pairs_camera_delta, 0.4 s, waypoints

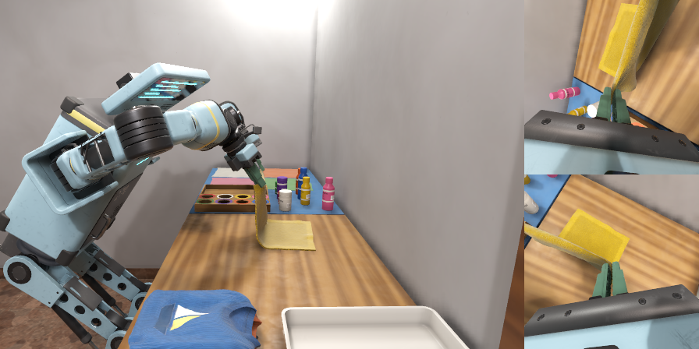R -7 25 1049, 53 79 31, 57 -6 -82, 6. L -8 -19 1246, 53 84 8, -85 53 1, 5. Base. Camera 455, 2 -98 -22

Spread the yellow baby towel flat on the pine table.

R: position x=-54 y=+46 z=+9 rotation rx=-2.0 ry=-5.2 rz=+6.2 grip=+2 | L: position x=-54 y=+46 z=+9 rotation rx=+0.2 ry=-0.7 rz=+7.9 grip=+2 | base forward=+0 left=+0 turn_left=+0.0
